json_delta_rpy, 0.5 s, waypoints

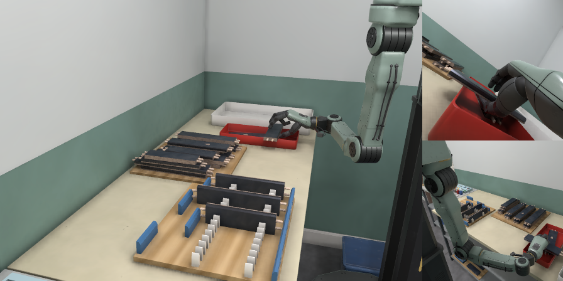R 424 -383 881, 76 -9 -64, 64 -7 76, 41, tips 19 27 149, 30 86 150, 8 86 150, -13 48 79. Base. Camera 416 1432 1443, 16 -93 -33, -98 -18 2

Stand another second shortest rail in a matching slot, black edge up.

{"arm": {"position": {"x": 14.5, "y": -1.4, "z": 46.0}, "rotation": {"roll": 0.1, "pitch": 2.4, "yaw": -0.1}, "grip": 0.37, "thumb": {"thumb_x": 0.1, "thumb_y": -0.5, "thumb_z": 0.2}, "index": {"index_x": 0.0, "index_y": 0.6, "index_z": 0.1}, "middle": {"middle_x": 0.0, "middle_y": 0.3, "middle_z": -0.3}, "ring": {"ring_x": 0.2, "ring_y": 0.0, "ring_z": 0.5}}}
